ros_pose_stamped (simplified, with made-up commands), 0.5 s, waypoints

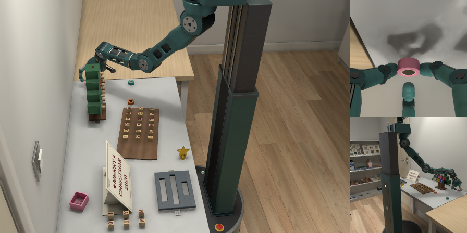R 540 -384 44, 57 2 -82, 37 89 28, 29, tips 0 -25 152, 22 13 152, -15 9 149. Base. Camera 421 1322 1228, -16 -75 -64, -98 17 4
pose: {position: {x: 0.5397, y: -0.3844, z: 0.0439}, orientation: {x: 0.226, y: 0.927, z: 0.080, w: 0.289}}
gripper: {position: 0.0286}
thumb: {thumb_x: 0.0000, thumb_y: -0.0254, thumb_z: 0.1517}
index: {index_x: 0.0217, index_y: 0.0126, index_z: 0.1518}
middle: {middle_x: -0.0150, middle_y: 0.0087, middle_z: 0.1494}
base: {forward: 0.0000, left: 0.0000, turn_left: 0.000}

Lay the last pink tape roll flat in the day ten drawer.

pose: {position: {x: 0.5464, y: -0.3415, z: 0.1865}, orientation: {x: 0.087, y: 0.954, z: 0.129, w: 0.257}}
gripper: {position: 0.0138}
thumb: {thumb_x: 0.0000, thumb_y: -0.0200, thumb_z: 0.1499}
index: {index_x: 0.0149, index_y: 0.0087, index_z: 0.1494}
middle: {middle_x: -0.0148, middle_y: 0.0088, middle_z: 0.1494}
base: {forward: -0.0001, left: 0.0000, turn_left: -0.001}
